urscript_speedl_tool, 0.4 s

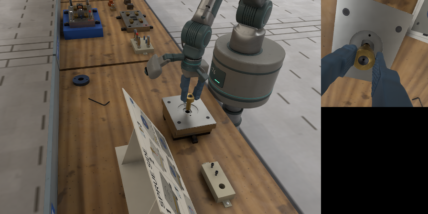R 117 587 776, -4 100 0, -96 -4 -28, 31. Base. Camera 1584, 3 63 77, 100 -4 0

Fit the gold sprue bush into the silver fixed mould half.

speedl(in_tool([-0.002, 0.000, 0.021, 0.00, 0.00, 0.00]), a=5)
rq_move(255)
set_base([0.000, 0.000, 0.000])
